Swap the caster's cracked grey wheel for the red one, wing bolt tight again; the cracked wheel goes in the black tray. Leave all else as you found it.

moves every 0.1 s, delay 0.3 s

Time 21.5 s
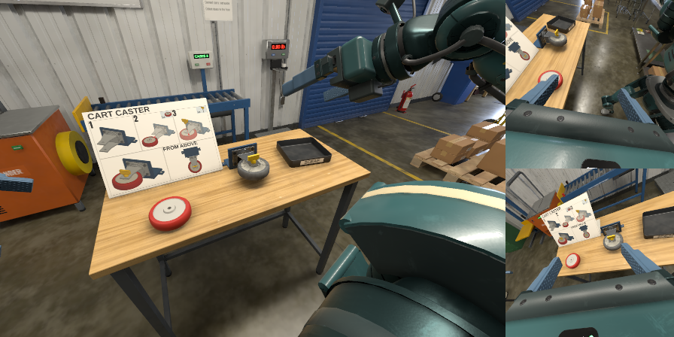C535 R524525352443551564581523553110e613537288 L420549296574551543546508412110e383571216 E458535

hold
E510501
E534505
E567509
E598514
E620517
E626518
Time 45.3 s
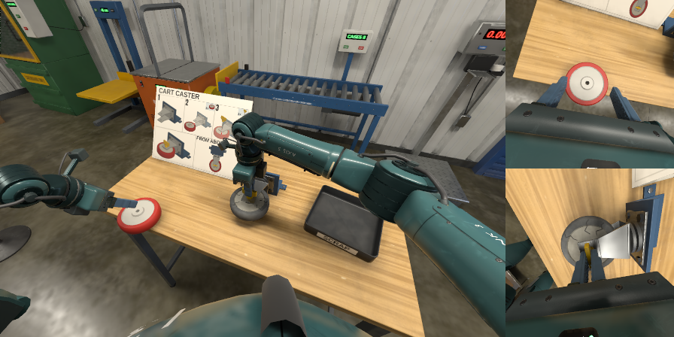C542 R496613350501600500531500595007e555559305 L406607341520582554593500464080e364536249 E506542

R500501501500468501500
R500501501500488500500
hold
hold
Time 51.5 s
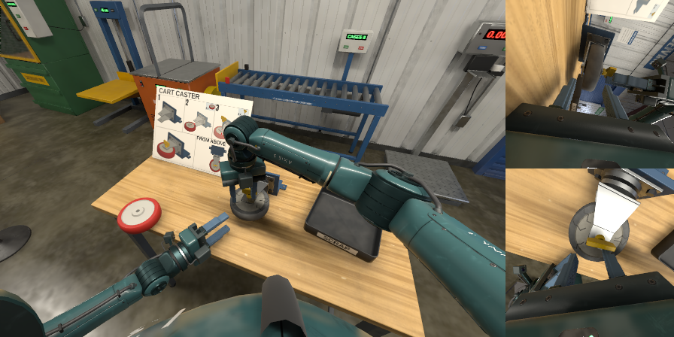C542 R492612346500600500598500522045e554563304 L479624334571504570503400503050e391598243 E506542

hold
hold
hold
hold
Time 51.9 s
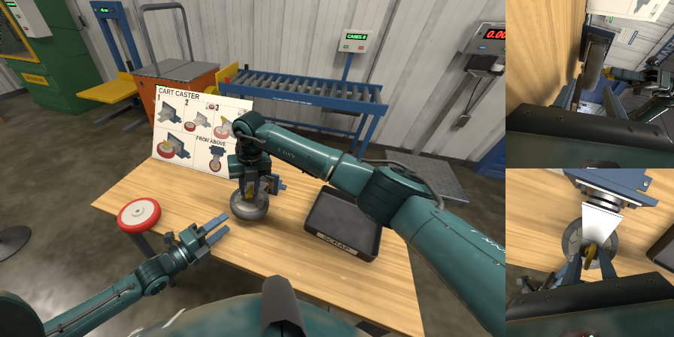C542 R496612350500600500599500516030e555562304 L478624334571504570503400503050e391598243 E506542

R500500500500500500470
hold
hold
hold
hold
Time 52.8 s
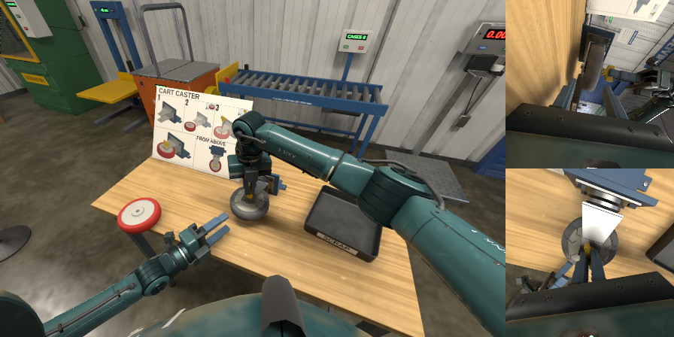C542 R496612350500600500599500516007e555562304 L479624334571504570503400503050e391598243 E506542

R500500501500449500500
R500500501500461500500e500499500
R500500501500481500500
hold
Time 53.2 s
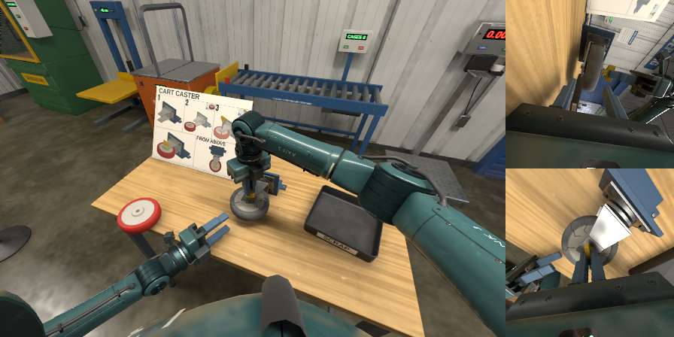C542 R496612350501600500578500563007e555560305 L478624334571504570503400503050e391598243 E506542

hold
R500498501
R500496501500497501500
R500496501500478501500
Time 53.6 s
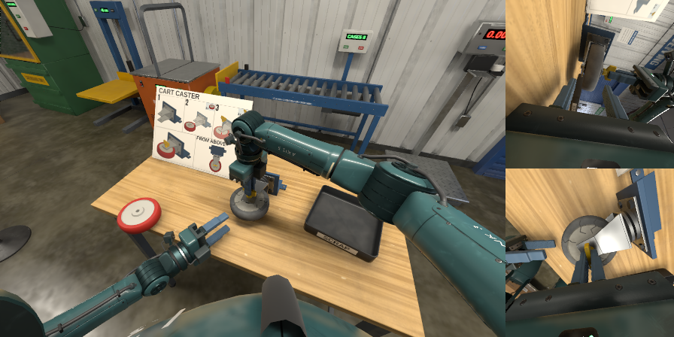C542 R496612350501600499558500581007e555560305 L479624334571504570503400503050e391598243 E506542

R500496501501457500500
R500496501501448501500 L500501500
R500497500500450501500
R499500500500469500500
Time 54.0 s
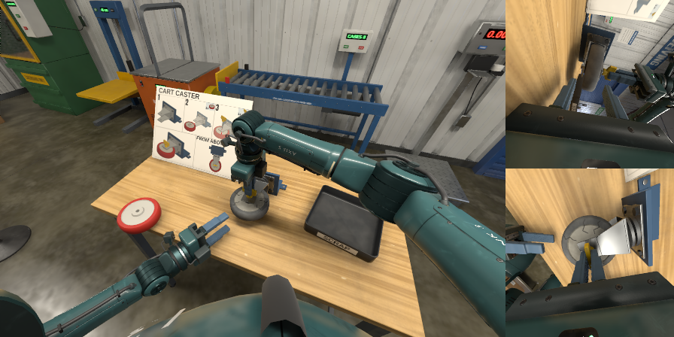C542 R496612350501600500528500596007e555558305 L479624334571504570503400503050e391598243 E506542

R499500500500490500500
R500500500500498500500
hold
R500500500500501500500 L501501501
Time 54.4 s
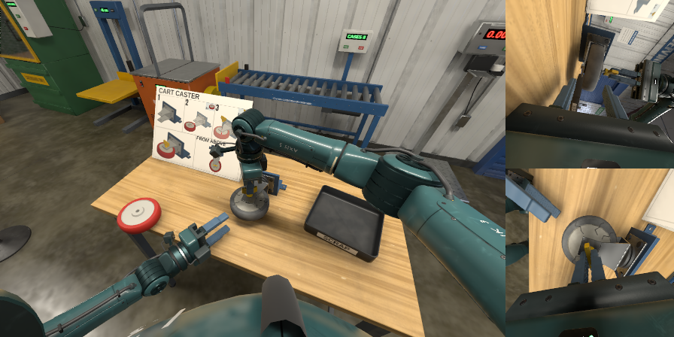C542 R496611350500600500481500598007e556556306 L479624334571504570503400503050e391598243 E506542

R500496500500508500500 L504501504
R500491500500515500500 L507500508
R500488500500518500500 L509500510
R500488500499518500500 L509499510
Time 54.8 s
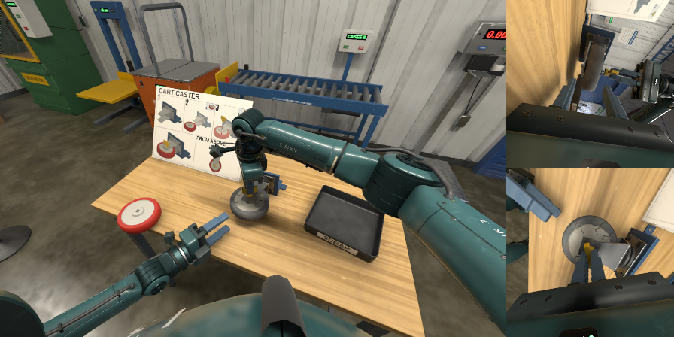C542 R496611350500600500482500598007e556557306 L479624334571504570503400503050e391598243 E506542

R500488500499517500500 L509499510
R500489500500517500500 L509499510501501499500
R500488499500517500500 L509499510
R500488500500517500500 L508499509
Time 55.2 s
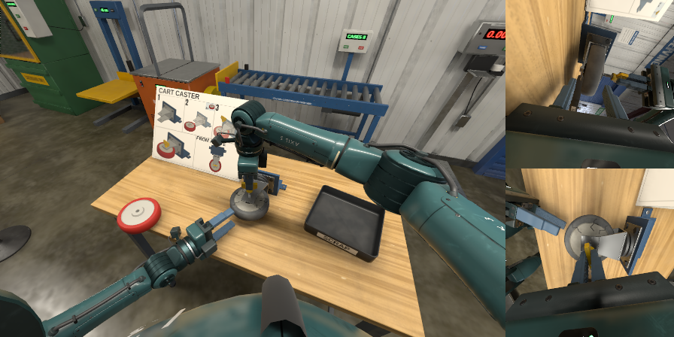C542 R496605350500600499512500599007e556554306 L483623339571504570503400503050e395601247 E506542

R500489500500518500500 L508499508
R500489500500518499500 L507499507
R501488500500517499500 L505499506
R500489500500516500500e498500500
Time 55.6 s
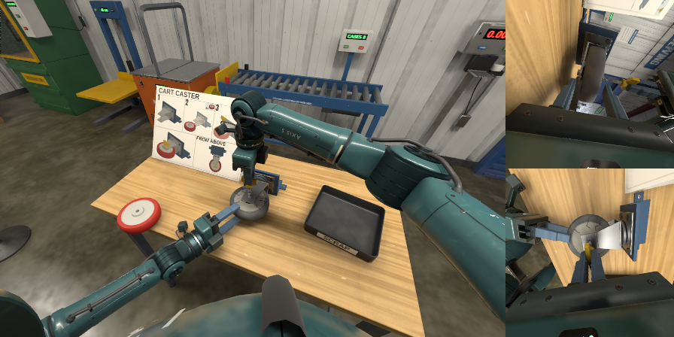C542 R496600350500600500539500592007e556552306 L487623343572503570502400502050e398602252 E506542

R500494500500510500500 L501500501
hold
hold
L500500500500500500460
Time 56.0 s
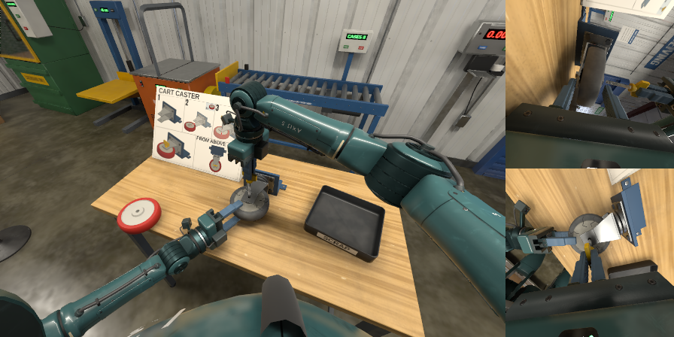C542 R496596350500600500557500582007e556552306 L488623344572503570502400502050e399603253 E506542

L500500500500500500460
L500500500500500500460
L500500500500500500464
hold
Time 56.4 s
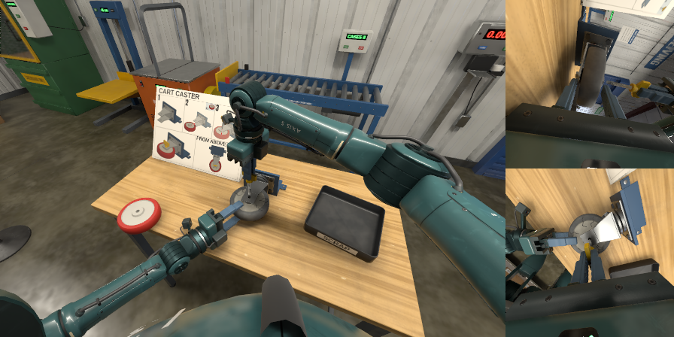C542 R496596350501600500558500581007e555552306 L488623344572503570502400502036e399603253 E506542

hold
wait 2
R500485500 L495500495
R500471500 L490500491
R499466499 L488500489
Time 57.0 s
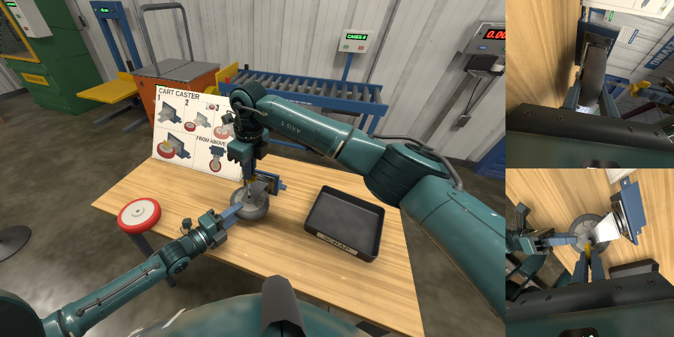C542 R496596350501600500558500581007e555552306 L488623344572503570502400502032e399603253 E506542

R500467499e501472502 L488500489
R500468499e502467501 L486500486e494495495
R500467500e500470500 L483500483e485490486
R500467500e498471499 L480500481e484487484
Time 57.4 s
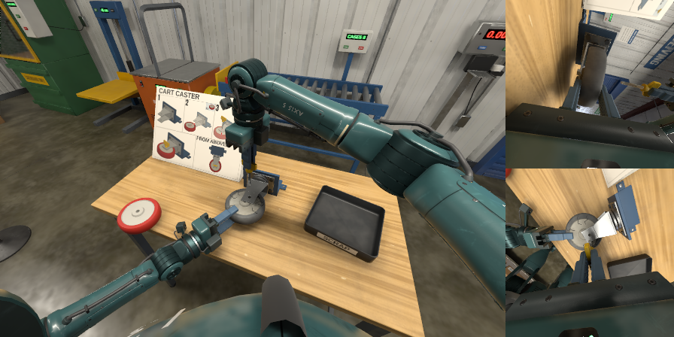C542 R496582350501600500558500581007e555543307 L484623340572503569502400502032e395601249 E506542

R500467500e497472497 L480498482e484486485
R500467499e496471496 L480498481501500499500e484485485
R500466499e495471495 L482499482e486486486
R500457500e491466492 L489499489e492491492
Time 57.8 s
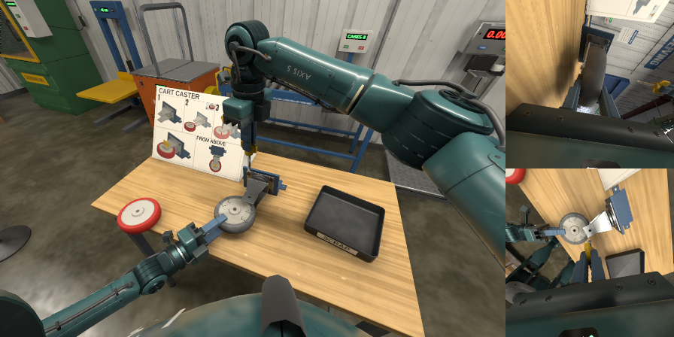C542 R496568350501600500558500581007e555530307 L475623332572504569503400503032e388595242 E506542

R500453500e487464489 Le498497498
R499467499e490474491
R500486500e495487495
hold
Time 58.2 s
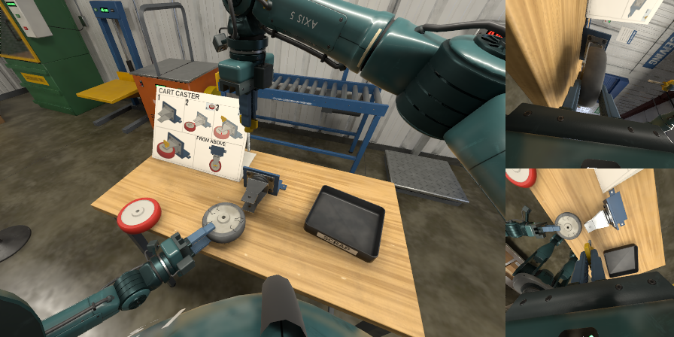C542 R496552350501600500558500581007e552519305 L470623327572504569502400503032e384591238 E506542

R500499500
hold
hold
L508497496499506501500
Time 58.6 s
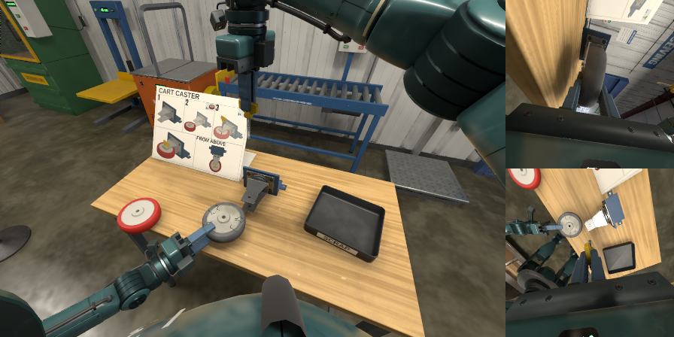C542 R496546350501600500558500581007e549512302 L470623327572504569502400503032e384591238 E506542

L516494491498513504500
L518493489498515505500
L517493488498516504500
L518492488498517505500
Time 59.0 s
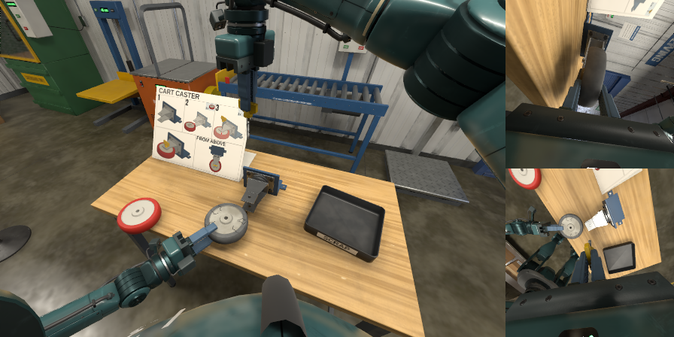C542 R496546350501600500558500581007e549511302 L474622325578507562506400504032e381588244 E506542

L520492488498517506500
L523491487497516506500
L524491488497515506500
L525490490498513506500
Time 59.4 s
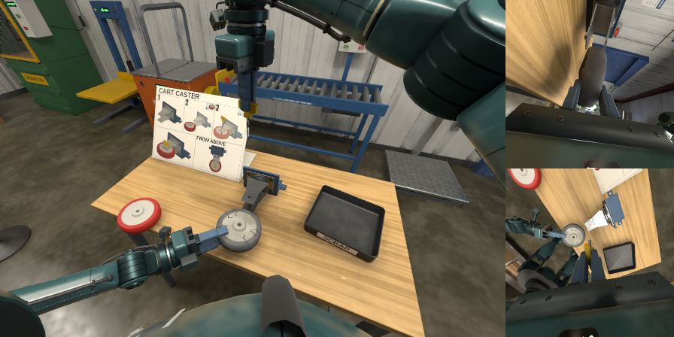C542 R496546350501600500558500581007e549511302 L482619320590516541515401505032e377578260 E506542

L527490492498510506500
L528489493498508506500
L528489494498506506500
R500500500 L530488496499504506500
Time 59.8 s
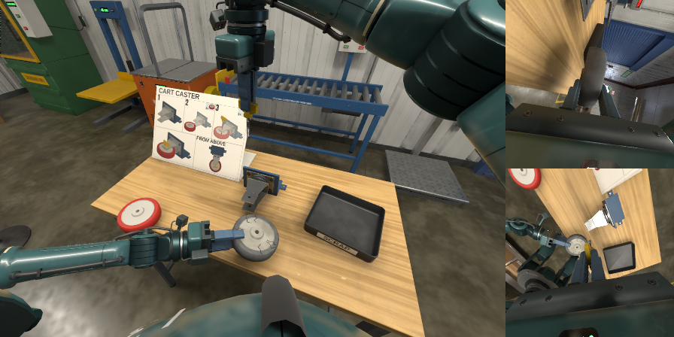C542 R496546350501600500558500581007e549511302 L494615315594527522526404506032e379569277 E506542

L533487497499503507500
L536487498499502507500
L540487500499502508500
L541488503499502508500e544481537
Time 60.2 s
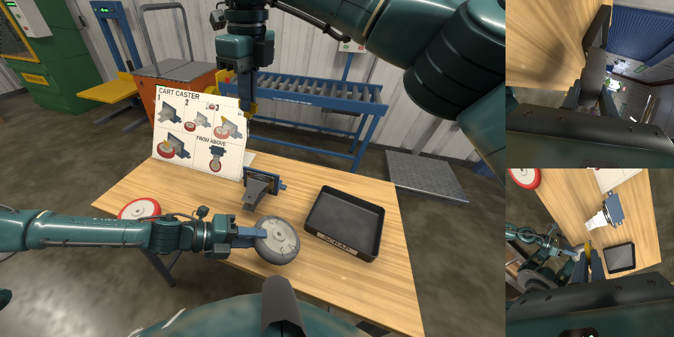C542 R496546350501600500558500581007e549512302 L507610314591537515537407506032e389562294 E506542

L540489507499501507500e545481531
L540491511499500506500e546481526
L539493515500499505500e548478522
L539496520500498504500e547480517
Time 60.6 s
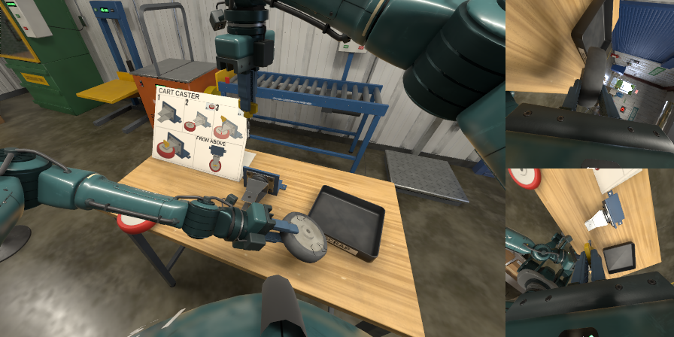C542 R496546350501600500558500581007e549511302 L525605315586549512548413507032e408553310 E506542

L538497523499497504500
L537497524499497504500
L537498525500497504500
L537499526500498504500
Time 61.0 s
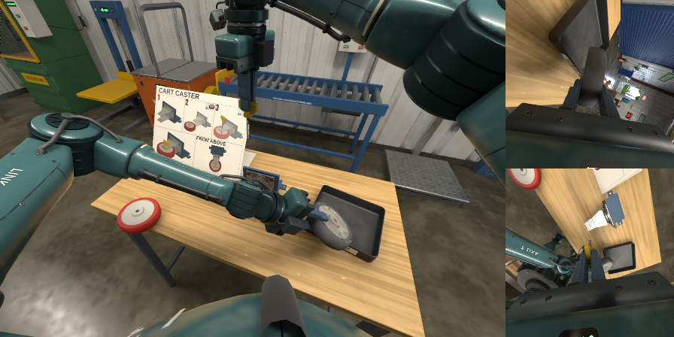C542 R496546350501600500558500581007e549512302 L541604322582555513554417509032e424546317 E506542

L537499525500498504500
L535498524500497504500
L531498522500497504500
L522497517500498502500
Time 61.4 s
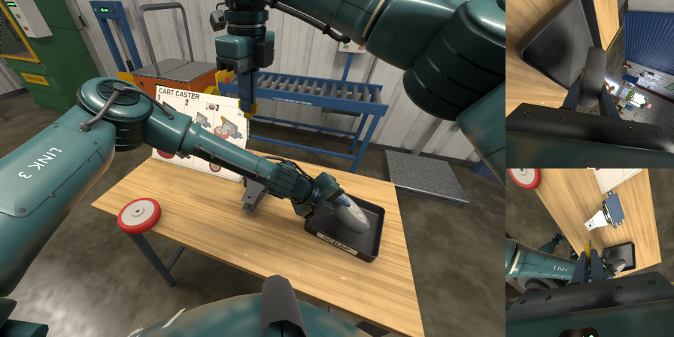C542 R496546350501600500558500581007e549512302 L560604334577562515561421513032e455530318 E506542

L513496511
L505498506500499500500
hold
hold
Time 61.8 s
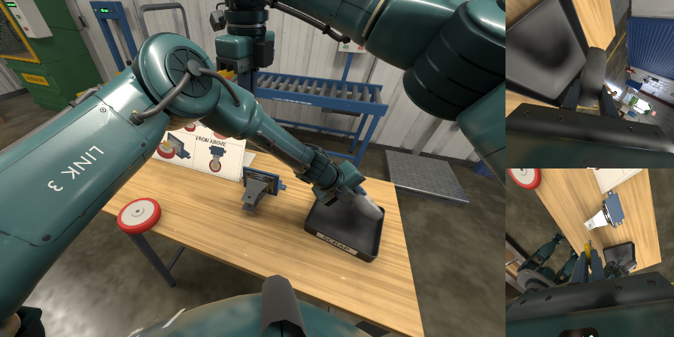C542 R496546350501600500558500581007e549512302 L570603341574565516563424515032e477519308 E506542

hold
hold
L500512500
L500525500
L500528500
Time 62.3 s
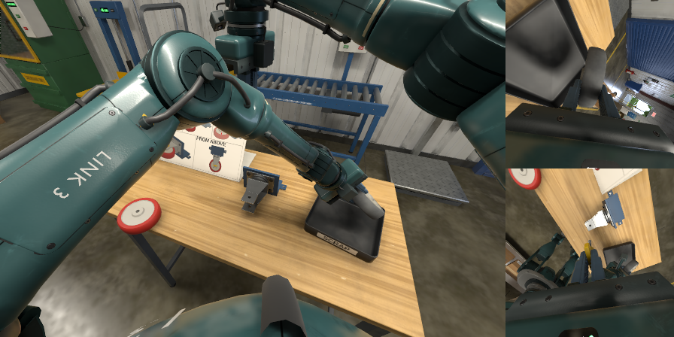C542 R496546350501600500558500581007e549512302 L571603341574565517564424515032e479519307 E506542

L500524501
L500519499
L500514499501499500524
L500507500
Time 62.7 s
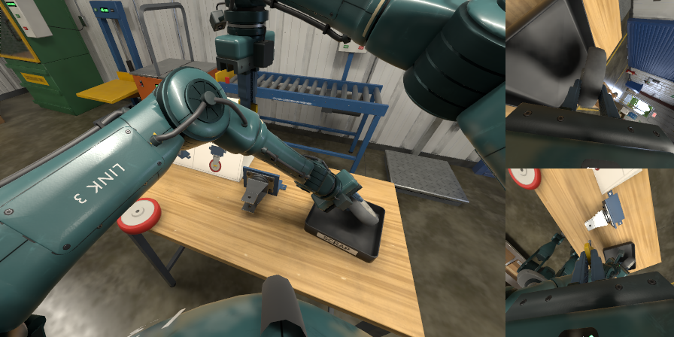C542 R496546350501600500558500581007e549512302 L571615341574565517564424516032e477530310 E506542

hold
hold
hold
hold
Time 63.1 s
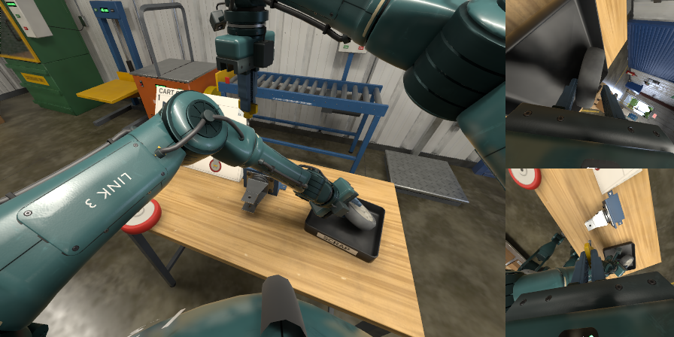C542 R496546350501600500558500581007e549512302 L570619341574565518563424515053e476535311 E506542

L500500500
L500501500
L499503500
L496508499
L492514498
L489516497
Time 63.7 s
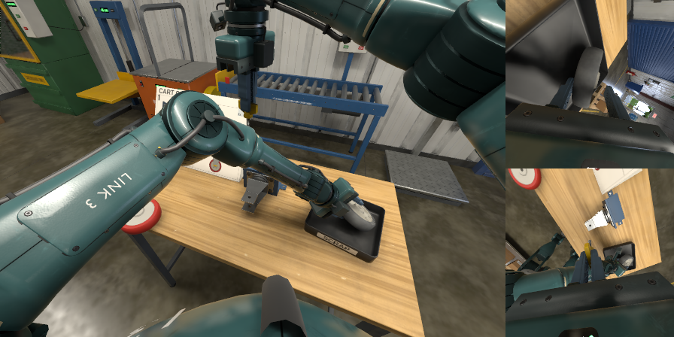C542 R496546350501600500558500581007e549512302 L570619341574565518563424515056e476535311 E506542

L489514497
L490511498
L492509498
L493508498
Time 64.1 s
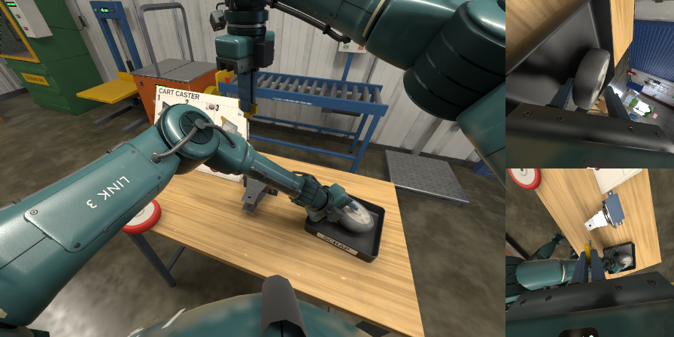C542 R496546350501600500558500581007e549512302 L567624340573565518564424516056e471542314 E506542

L493505498
L488497497499500500500
L485490496
L490489498
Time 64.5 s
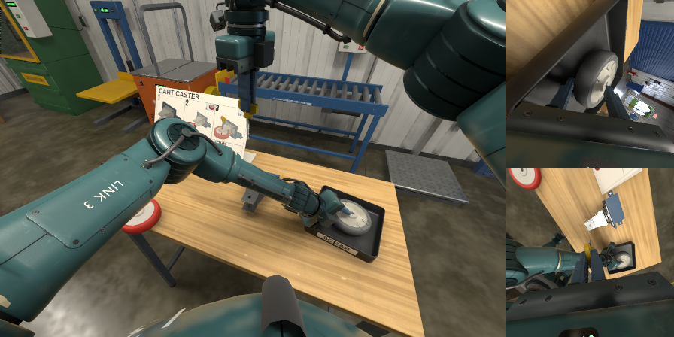C542 R496546350501600500558500581007e549512302 L564629340574565518563424515055e465548315 E506542

hold
hold
hold
R500500500 L488482497
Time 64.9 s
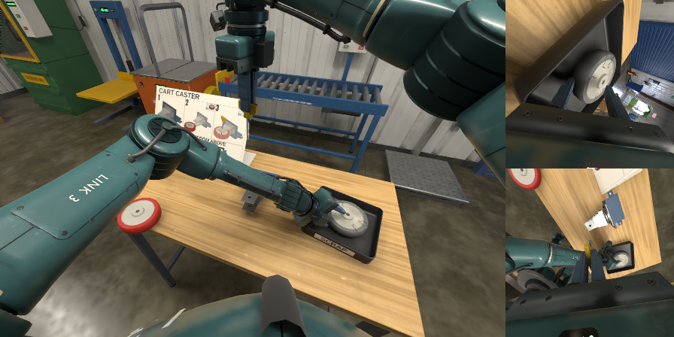C542 R496546350501600500558500581007e549512302 L559625339574565518563424516056e458546317 E506542

L476465494e469472507
L468467491501501498500e458477505
L465477488501501496500e450495503
L461489485500502494500e441516498
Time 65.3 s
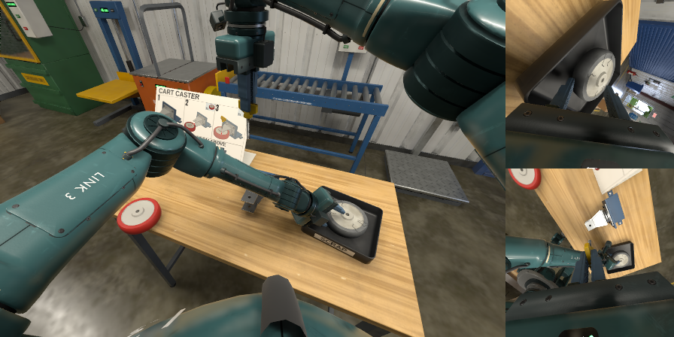C542 R496546350501600500558500581007e549512302 L555620338574565518563424516056e451540319 E506542

L457498482501502492500e436531491
L454503481502502491500e436532484
L454502481502503491500e438529477
L454503481501502491500e441528470
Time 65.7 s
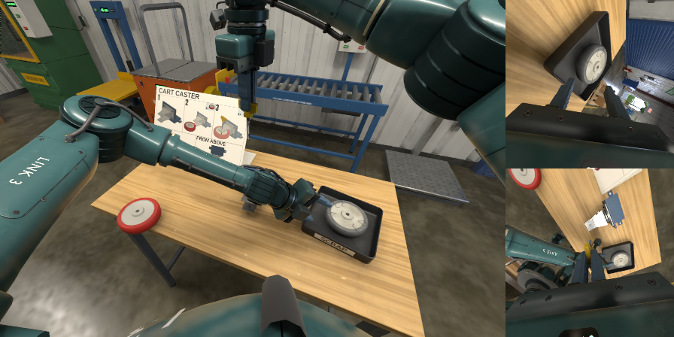C542 R496546350501600500558500581007e549511302 L539611332578560517558420513056e426545318 E506542

L454503483501501491500e444523465
L454503484502501492500e449518461
L454504486502499492500
L453504488502497492500
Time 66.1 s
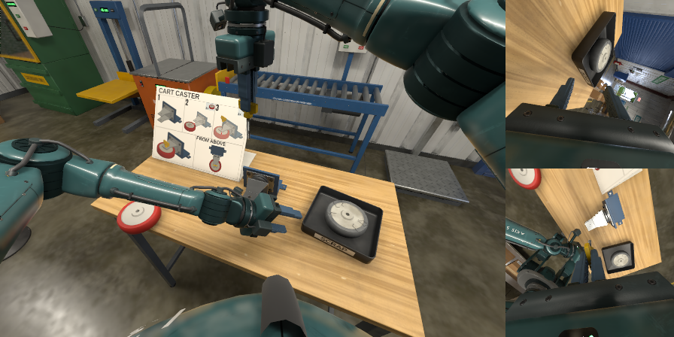C542 R496546350501600500558500581007e549512302 L518613324586548517547412510056e400557305 E506542

L453505490502496493500
L453505492502495493500
L453505494502494493500
L451506496503492493500
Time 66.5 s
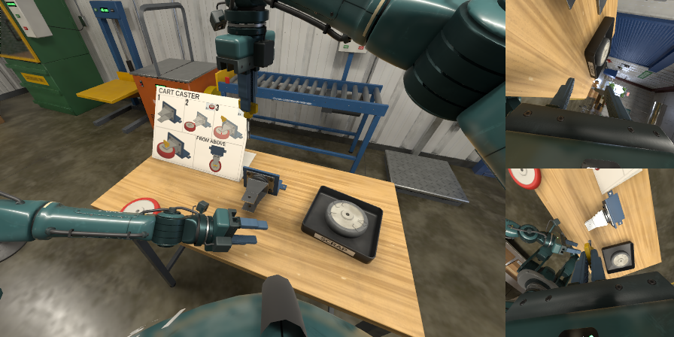C542 R496546350501600500558500581007e549512302 L497614318590537521537407507056e381563284 E506542

L450507498503491493500
L450508499502490493500e487487470
L451507499502490494500
R500502500 L450507500503489494500
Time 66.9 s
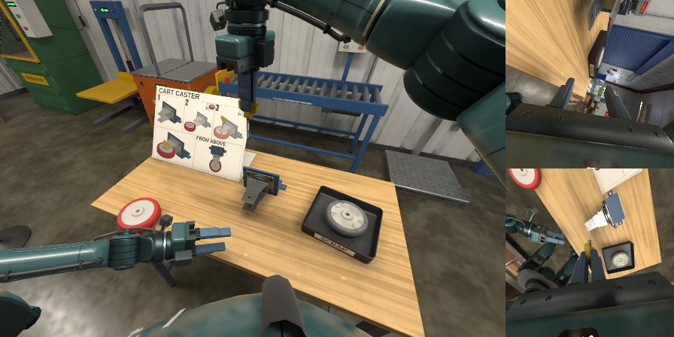C542 R496546350501600500558500581007e549512302 L478616315591529530528404507056e372564266 E506542

R500507500 L449508499503489494500
R500525500 L447508499502489494500
R500543501 L447508501502489494500
R500544501 L449509503503488495500
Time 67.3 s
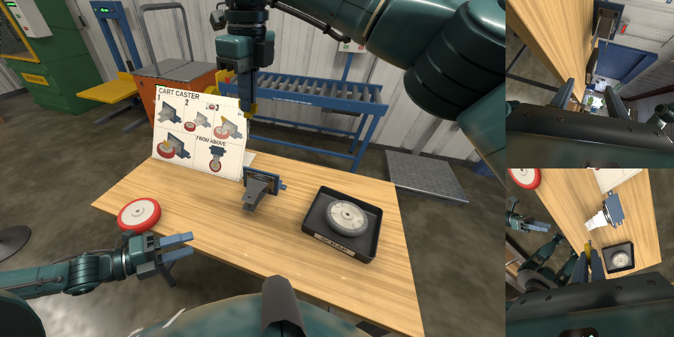C542 R496546350501600500558500581007e550512302 L453620315587517546517402506056e367555254 E506542

R500536500 L451510505503486495500
R500531500 L453511507502485496500
R500531500 L455512509502486497500
R500532500 L456513512502485498500
